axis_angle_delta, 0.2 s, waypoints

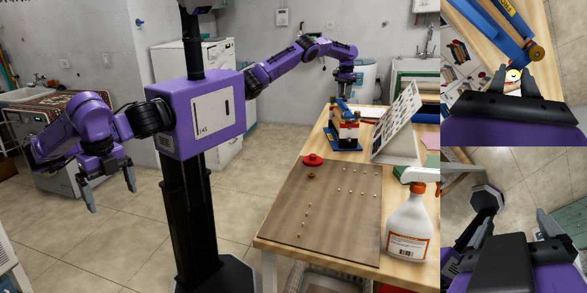R 258 -460 270, 0 0 -100, 0 -100 0, 94. L 207 819 190, 1 0 -100, -96 29 -1, 33. Base. Camera 908 -674 661, -68 60 -42, 69 72 -9

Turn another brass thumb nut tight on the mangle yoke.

right position: 0.0 0.0 0.0
left position: 0.0 0.0 0.0; rotation: 0.00 0.00 1.00 38.0
base: 0.0 0.0 0.0
